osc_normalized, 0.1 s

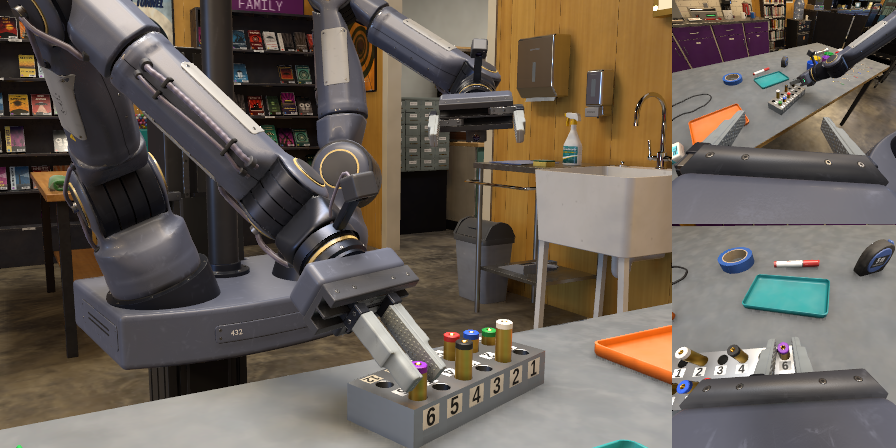R 612 -118 882, 79 12 -60, 14 -99 0, 22. L 341 230 1072, 65 -66 -37, -73 -69 -5, 110. Camera 1023 -489 1094, -81 56 -15, 57 82 -1

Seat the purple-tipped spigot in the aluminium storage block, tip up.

[0.002, 0.003, 0.003, 0.000, 0.000, 0.000, 0.60, 0.000, 0.000, 0.000, 0.000, 0.000, 0.000, -1.00]
